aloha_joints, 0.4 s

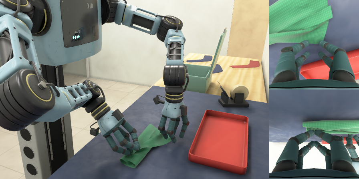R joints 57 39 -118 131 -7 -90 21, 350 -107 48, 71 1 -71, -1 100 0, 0, tips 19 -5 130, 19 9 130, -19 5 131, -19 -4 132. L joints 74 24 -105 93 70 -69 -37, 438 58 28, 5 0 -100, 38 92 2, 24, tips 18 20 131, 19 -20 131, -19 -20 131, -19 20 131. Torso joints 811. Base. Camera 623 -688 485, -39 85 -35, 91 42 1
[1.295, 0.418, -1.835, 1.624, 1.223, -1.206, -0.652, 0.21, 0.018, 0.020, 0.131, 0.019, -0.020, 0.131, -0.019, -0.020, 0.131, -0.019, 0.020, 0.131, 0.987, 0.687, -2.055, 2.281, -0.114, -1.570, 0.358, 0.00, 0.019, -0.005, 0.130, 0.019, 0.009, 0.130, -0.019, 0.005, 0.131, -0.019, -0.004, 0.132, 0.811, 0.000, 0.000, 0.000]

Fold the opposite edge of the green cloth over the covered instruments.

[1.266, 0.394, -1.849, 1.584, 1.205, -1.177, -0.697, 0.15, 0.018, 0.014, 0.131, 0.019, -0.015, 0.131, -0.019, -0.014, 0.131, -0.019, 0.015, 0.131, 0.988, 0.688, -2.054, 2.280, -0.113, -1.567, 0.358, 0.00, 0.019, 0.024, 0.108, 0.019, -0.032, 0.094, -0.019, -0.038, 0.090, -0.019, 0.038, 0.090, 0.811, 0.000, 0.000, 0.000]
